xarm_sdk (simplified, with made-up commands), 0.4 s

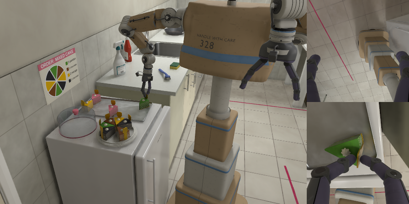R -54 -504 83, 18 0 -98, -98 1 -18, 6, tips 0 -11 146, 0 11 147. L 428 251 502, 0 0 -100, 0 -100 0, 126, tips 0 75 146, 0 -74 147. Base. Camera 1168 308 824, -75 -46 -48, -52 85 -1
right.set_servo_cartesian([-54.4, -504.1, 82.8, -169.9, 0.1, -90.7])
right.set_gripper_position(38)
right.move_thumb(0.0, -11.1, 145.9)
right.move_index(0.0, 11.2, 146.6)
left.set_servo_cartesian([428.3, 251.4, 501.8, -179.9, 0.1, 0.0])
left.set_gripper_position(850)
left.move_thumb(0.0, 74.6, 146.0)
left.move_index(0.0, -74.1, 146.5)
base.move(0.0, 0.0, 0.0)

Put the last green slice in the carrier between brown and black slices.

right.set_servo_cartesian([-54.5, -503.7, 80.1, -170.1, 0.1, -90.7])
right.set_gripper_position(0)
right.move_thumb(0.0, -6.2, 145.2)
right.move_index(0.0, 4.8, 145.0)
left.set_servo_cartesian([428.5, 251.5, 502.0, -179.9, 0.2, 0.0])
base.move(0.1, 0.0, 0.0)
